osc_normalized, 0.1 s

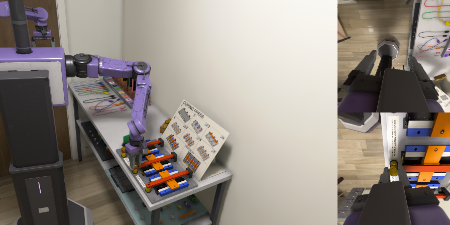R -273 -450 52, 0 0 -100, 39 -92 0, 26. L 515 -46 374, 0 0 -100, 0 -100 0, 94. Base. Camera -1299 -196 923, 82 -32 -48, -32 -94 9

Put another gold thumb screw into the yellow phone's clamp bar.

[0.000, 0.000, 0.000, 0.000, 0.000, 0.000, 0.19, 0.000, 0.000, 0.000, 0.000, 0.000, 0.000, -1.00, 0.000, 0.000, 0.000]
